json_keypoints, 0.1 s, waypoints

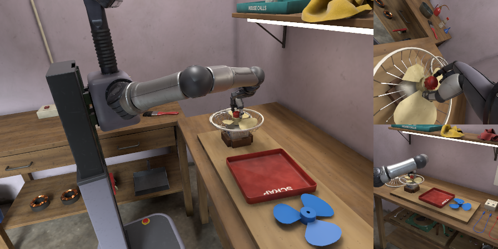R 503 -165 155, 0 -1 -100, 1 100 -1, 27, tips 13 12 104, 12 66 106, 5 36 62, -9 34 55. Camera -14 -981 588, 30 85 -44, 92 -38 -9
{"arm": {"points": [503.0, -164.5, 275.3, 502.5, -188.7, 155.4, 503.0, -142.0, 155.1], "thumb": [12.7, 12.1, 104.5], "index": [12.3, 66.5, 105.6], "middle": [5.3, 36.2, 62.2], "ring": [-8.5, 33.6, 55.2]}}

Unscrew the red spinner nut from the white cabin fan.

{"arm": {"points": [501.5, -166.0, 275.2, 492.5, -186.4, 154.9, 511.2, -142.5, 155.5], "thumb": [12.6, 12.4, 104.5], "index": [12.3, 66.3, 105.5], "middle": [5.4, 36.5, 61.5], "ring": [-8.6, 33.9, 55.1]}}
